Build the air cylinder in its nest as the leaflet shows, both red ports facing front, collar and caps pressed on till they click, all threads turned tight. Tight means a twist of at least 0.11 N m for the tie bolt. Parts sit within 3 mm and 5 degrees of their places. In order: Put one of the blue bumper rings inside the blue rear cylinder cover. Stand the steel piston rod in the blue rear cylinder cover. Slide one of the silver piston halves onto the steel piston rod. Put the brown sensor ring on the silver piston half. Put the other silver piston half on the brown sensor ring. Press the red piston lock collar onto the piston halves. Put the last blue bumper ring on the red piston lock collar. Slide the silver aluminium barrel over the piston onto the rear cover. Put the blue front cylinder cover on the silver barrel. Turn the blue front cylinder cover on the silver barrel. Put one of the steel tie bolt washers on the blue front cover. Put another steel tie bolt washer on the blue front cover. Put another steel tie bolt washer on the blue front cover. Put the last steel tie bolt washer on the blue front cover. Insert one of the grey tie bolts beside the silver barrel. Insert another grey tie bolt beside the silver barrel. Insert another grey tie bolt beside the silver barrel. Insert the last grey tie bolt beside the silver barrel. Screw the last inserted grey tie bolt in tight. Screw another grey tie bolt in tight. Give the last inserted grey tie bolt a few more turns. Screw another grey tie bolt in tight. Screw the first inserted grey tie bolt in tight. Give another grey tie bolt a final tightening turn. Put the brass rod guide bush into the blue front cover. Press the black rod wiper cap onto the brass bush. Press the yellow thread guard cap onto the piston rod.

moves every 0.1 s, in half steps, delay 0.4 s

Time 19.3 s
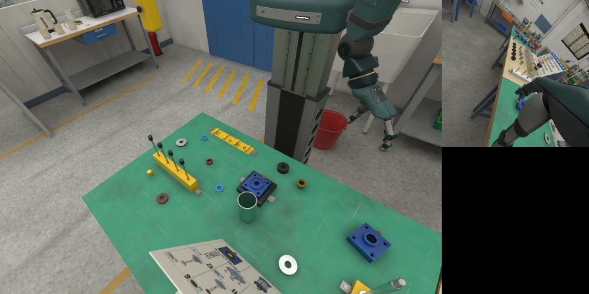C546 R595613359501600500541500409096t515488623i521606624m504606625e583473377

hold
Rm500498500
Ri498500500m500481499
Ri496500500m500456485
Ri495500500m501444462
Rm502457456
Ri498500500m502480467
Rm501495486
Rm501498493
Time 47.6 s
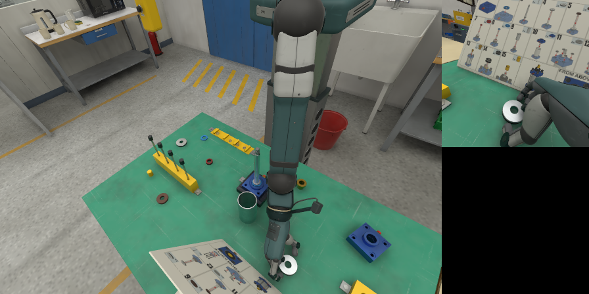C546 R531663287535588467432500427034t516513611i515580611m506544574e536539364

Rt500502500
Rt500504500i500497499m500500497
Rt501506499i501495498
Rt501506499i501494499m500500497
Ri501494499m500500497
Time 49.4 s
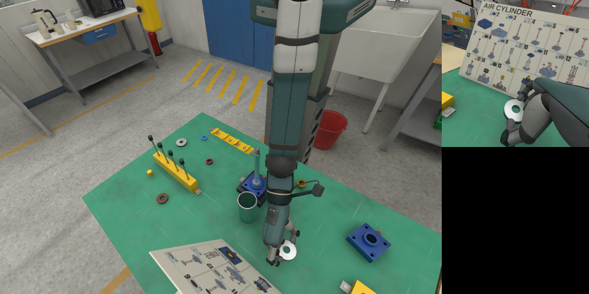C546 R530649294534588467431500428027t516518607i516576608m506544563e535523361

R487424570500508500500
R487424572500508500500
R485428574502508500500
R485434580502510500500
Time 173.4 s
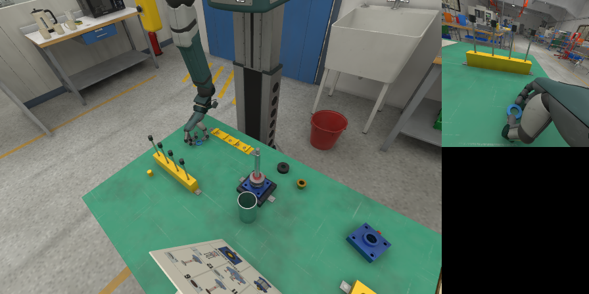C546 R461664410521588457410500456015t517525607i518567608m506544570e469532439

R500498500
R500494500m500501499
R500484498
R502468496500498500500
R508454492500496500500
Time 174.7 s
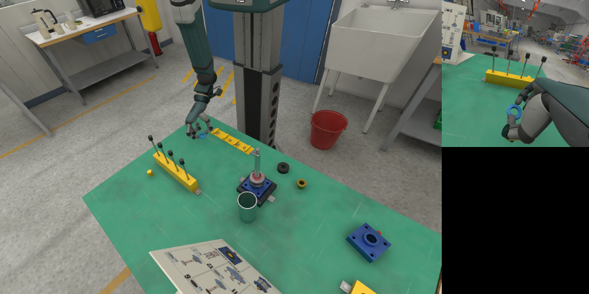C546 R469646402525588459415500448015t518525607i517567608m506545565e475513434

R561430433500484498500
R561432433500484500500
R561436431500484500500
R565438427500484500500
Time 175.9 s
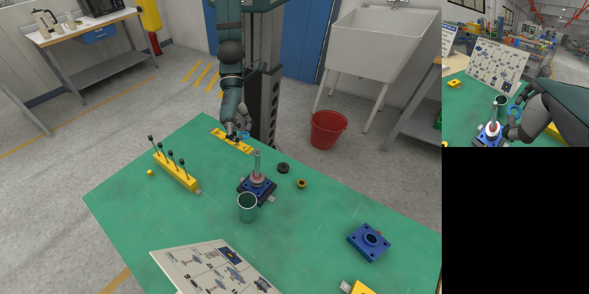C546 R511607355539588472441500419015t518525607i517567608m506545565e506482432

hold
R500500502
hold
R498510502
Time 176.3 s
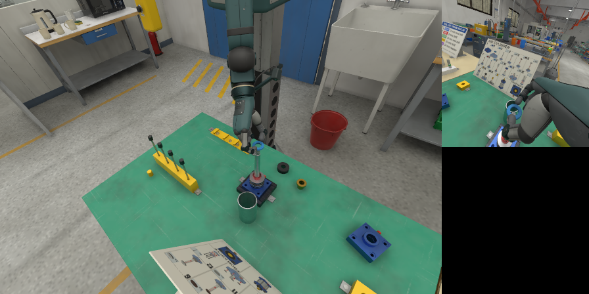C546 R518608347540588474445500417015t518525607i517567608m506545565e511487429

R498522502
R498528502
R498528500
R500526500498502500500
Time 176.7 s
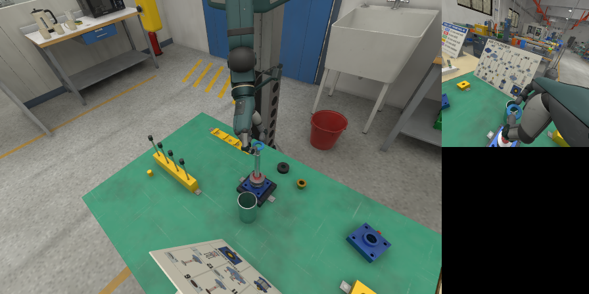C546 R518609347540588474445500417015t518525607i517567608m506545565e511487429

R500528502
R500530500
R498538500500500500500
R498556500
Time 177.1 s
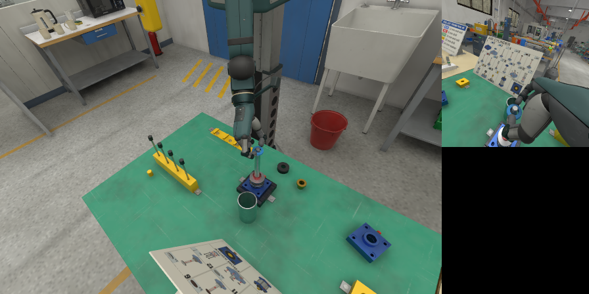C546 R517615347540588474445500417015t518525607i517567608m506545565e511491428

R500572500t499503498
R500580500
R498574502
R498554502
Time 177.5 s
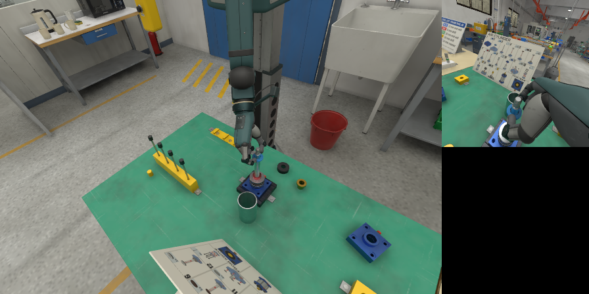C546 R517622347540588473444500417015t518525607i517567608m506545565e511498427

R498532502
R498514500
hold
hold
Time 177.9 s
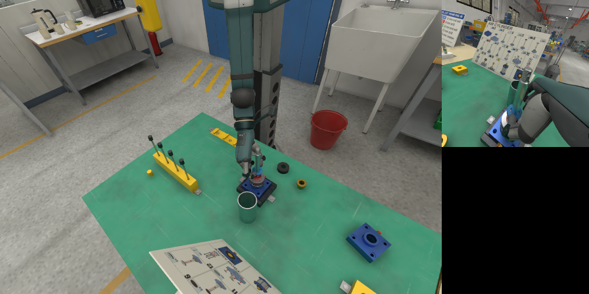C546 R518639347540588473445500417015t517525607i517567608m506545565e511513425

hold
Rt499501499i500497499
Rt500501500i500499500
Rt500498500i500502500
Rt500495501i500505500
Rt499492500i499508499m500499502
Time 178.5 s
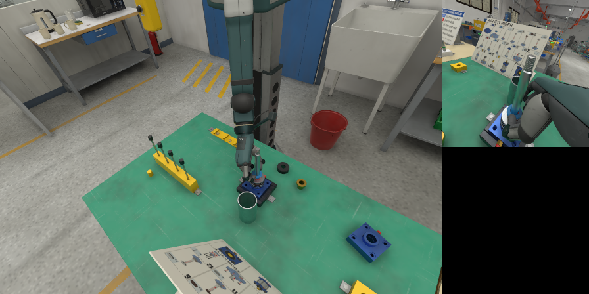C546 R517641347540588473444500417015t517525607i517567608m506545565e511518425

Rt499495499m500499505
Rm500499507
Rt500501499i500501500m500500506
Rt500501500m500500504
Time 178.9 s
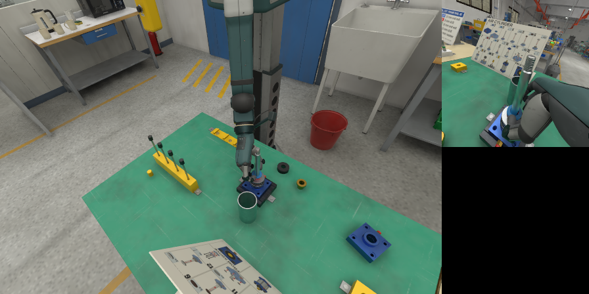C546 R517641347540588473444500417018t517524607i517568608m506545565e511517425

Rm500500503
hold
hold
R490490508500502500500
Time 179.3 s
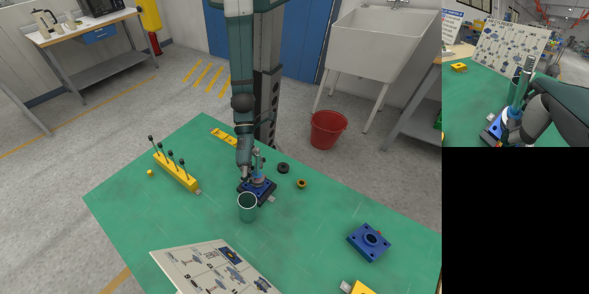C546 R517641347540588473444500417025t516519606i516575607m506543571e511517425

R474476520500506500500
R464466526500506500500
R464464526500506500500
R476472518
R490488508502502500500
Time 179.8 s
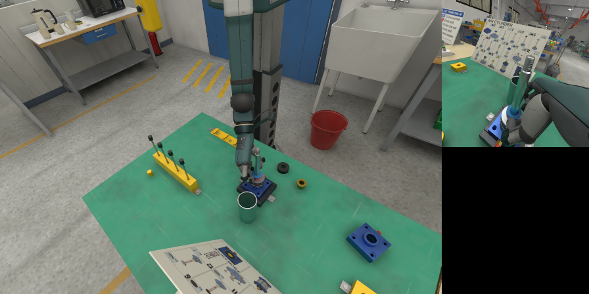C546 R517641348540588473444500417025t516519606i516575608m506543574e510516425

hold
hold
hold
R500498500t501500501i500501502
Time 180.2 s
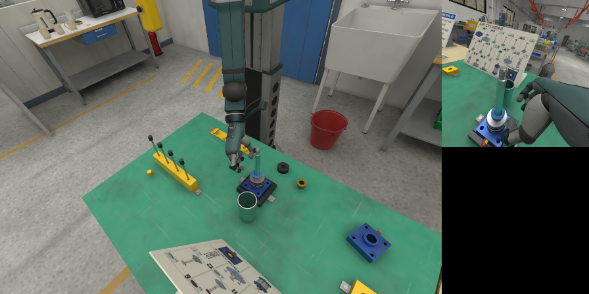C546 R510634353538588471441499420025t516519606i516575608m506543574e507508425

Rt501496508i498507510
Rt503485516i498518517
Rt499475516i499524514
Rt499473509i501519506
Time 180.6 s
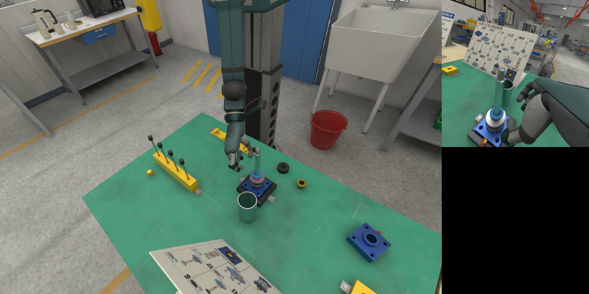C546 R509634353538588472440500420025t516519606i516575608m506543574e506507425

Rt499483502i501512500
Rt499492499i501506499
hold
hold
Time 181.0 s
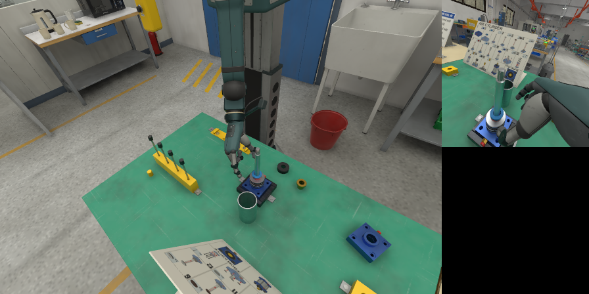C546 R510633353538588472440500420054t517501624i514597625m506543574e506507425

Rt499499500
R500488500t499511501i499489502
R500464500
R498438498t500513501i500488501
R496418494t500509501i500490500
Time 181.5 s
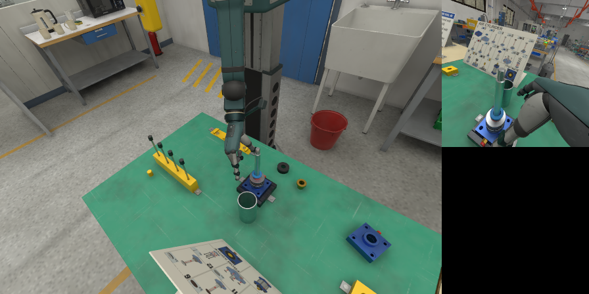C546 R510633353538588472440500420071t516488623i516606624m506543574e506507425

R490408484500502500500t500505500i500497499
R486408474i500496500
R478420458500504500500t500501498
R467440440500504500500t500496499i500495500
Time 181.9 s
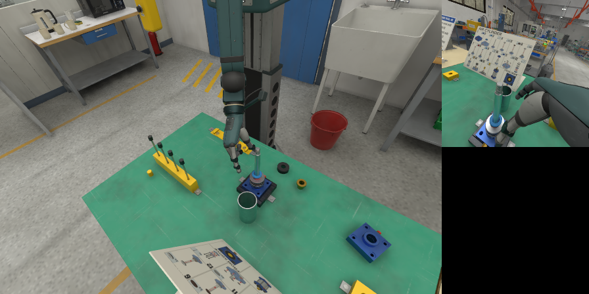C546 R509624352538588471440500420054t515499624i515593626m506543574e506500426

R461472428500506500500t500502500i500492500m500500497
R461510424i500499500m500501500
R471546436500504500500i500503500m500500501
R484576460t500502500
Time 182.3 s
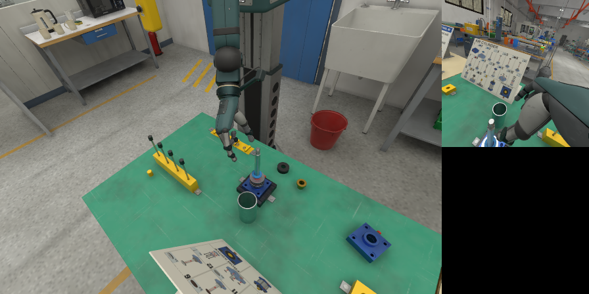C546 R505606345538588470438500421046t515504625i515588626m506543574e505486430

R498590482498500500500
R506594498
R508582504498498500500
R508562506
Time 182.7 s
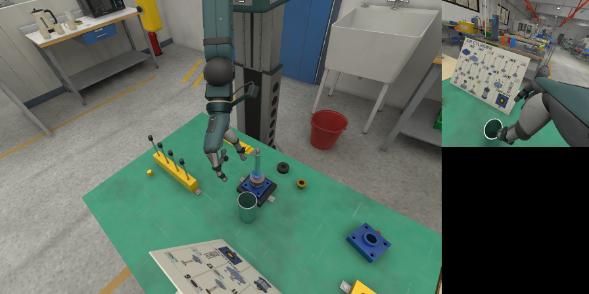C546 R499610330537588470436501423044t515505625i515586625m506544574e502496428

R506538506
hold
hold
hold
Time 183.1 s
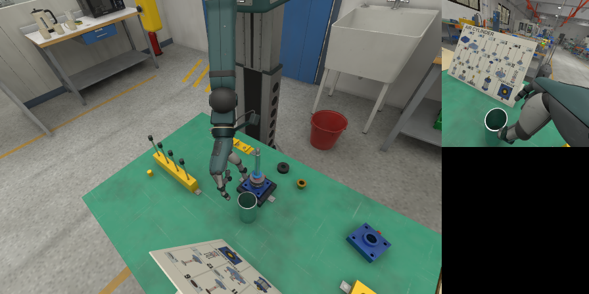C546 R500628329537588470437500422044t515506625i515587625m506543575e503514425

hold
hold
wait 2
R508512490500498500500
R516524480500496500500
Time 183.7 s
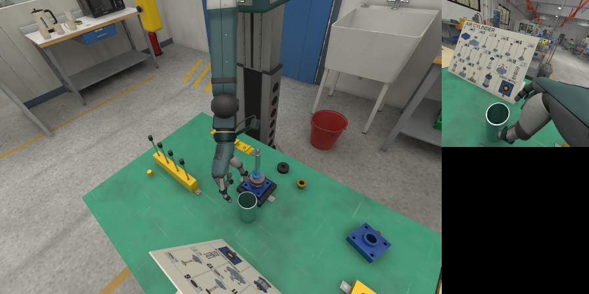C546 R501631330537588469437500422044t515506625i515587625m506543575e503519426

R520532478
R518532480500496500500
R514528488
R510520492
R504510496
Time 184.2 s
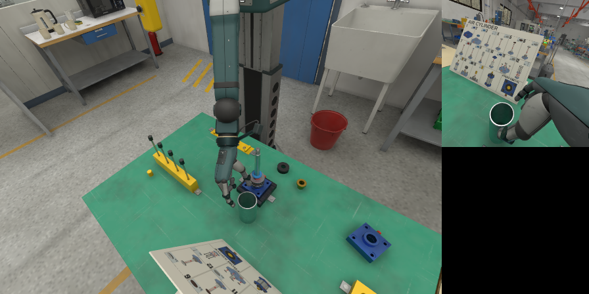C546 R503635327538588470438500421044t515506625i515587625m506543575e504523426

hold
hold
hold
Rt500504500i500495500
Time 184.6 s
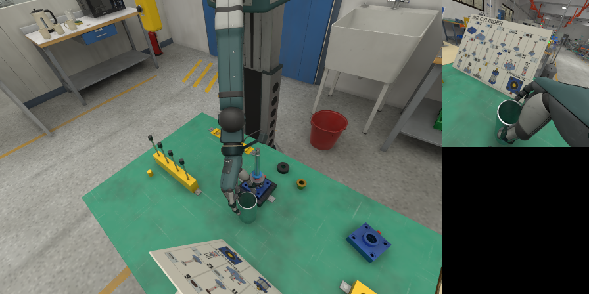C546 R506640324538588471440500420044t515506625i515587625m506543575e506534427

hold
Rt500504500i500495500
Rt500503500i500495500
Rt500503500i500495500
Rt500503500i500495500
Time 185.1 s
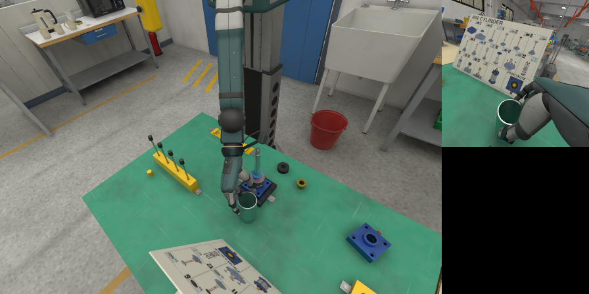C546 R506640325538588471439500420043t515507625i515587625m506543575e506534428

Rt500498500i500495500
Rt500504500m500500499
Rt501513499i501488499m500500497
Rt501523497i502481496
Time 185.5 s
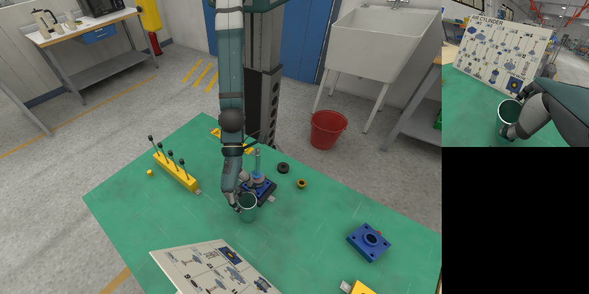C546 R506640325538588471439500420036t515511625i515579625m506543575e506534428

Rt501524496i502479495m500500497
Rt502525496i503477495m500500497
Rm500500497
Rm500500497
Rm500500497
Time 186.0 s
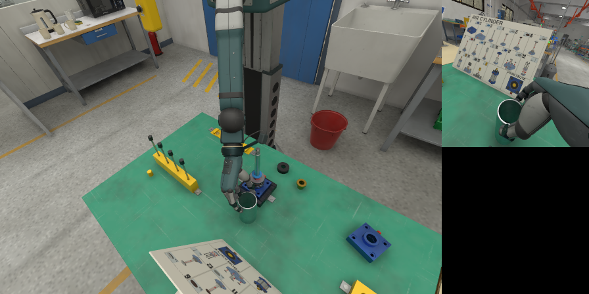C546 R506640324538588471439500420034t515511625i515577626m506543573e506534428

R500494500
R500488500m500500497
R500474500
R500458500m500500497
R500432500
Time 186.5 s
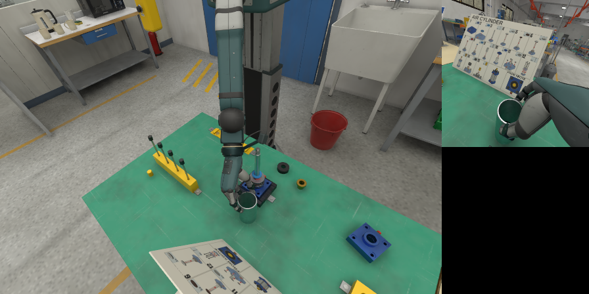C546 R506640325538588471439500420033t515512624i516577625m506543568e506534428

R500408500
R500392500m500501499
R502386502
R506386510502498500500
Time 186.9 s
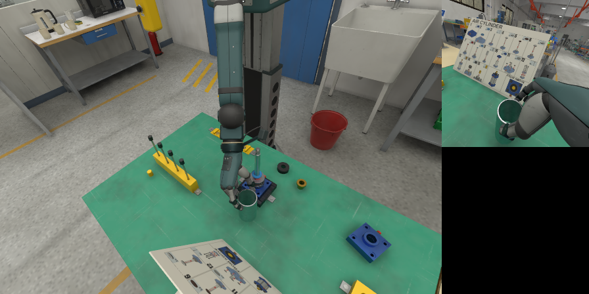C546 R506635324538588471439500420033t515512624i516577625m506543565e506528426

R512390522
R520396538
R525402550500496500500
R529408562
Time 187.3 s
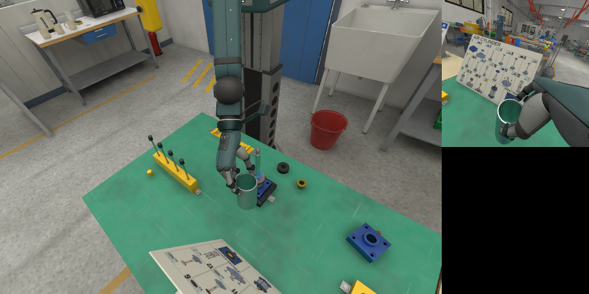C546 R506617325538587470439500421033t515512624i516577625m506544563e506506426

R533416570502496500500
R531458566502494500500
R527524554
R520574534
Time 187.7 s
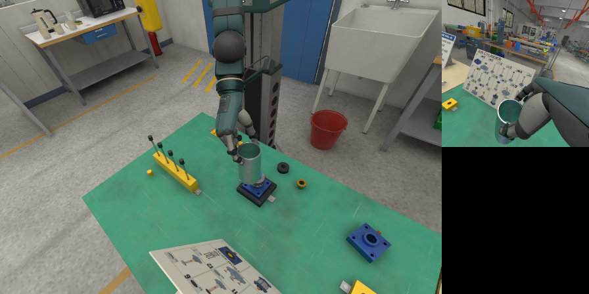C546 R508594331539587471440500420033t515512624i516577625m506544563e507482432

R510592514502498500500
R504592502
R502590502
R500582502
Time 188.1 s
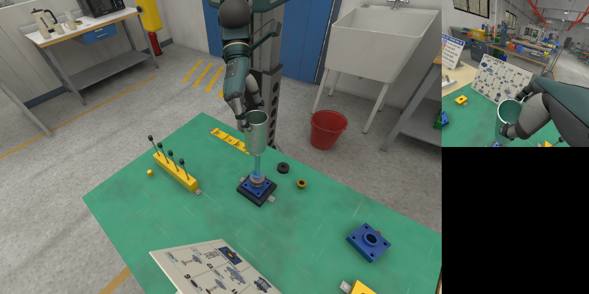C546 R514581345539588472443499418033t515512624i516577625m506544563e510469438

R500566502
R498540500
R498516502
Rt503525496
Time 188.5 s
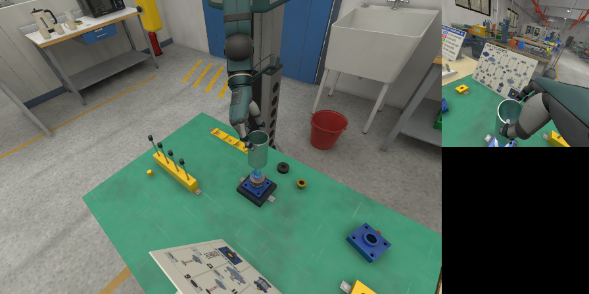C546 R516603348539588473444500417033t515512624i516577625m506544563e510482431

hold
hold
R500516500
R500530502
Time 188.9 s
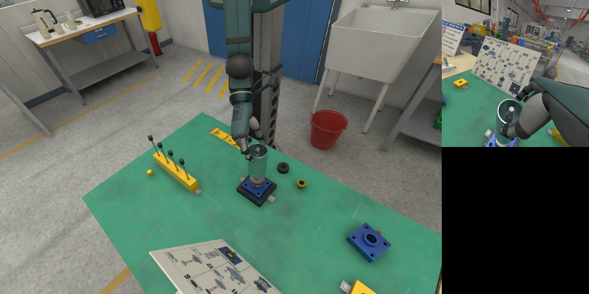C546 R516613348539588473444500417033t515512624i516577625m506544563e510491428

R500534502
R500530502
R500524500
R500522502
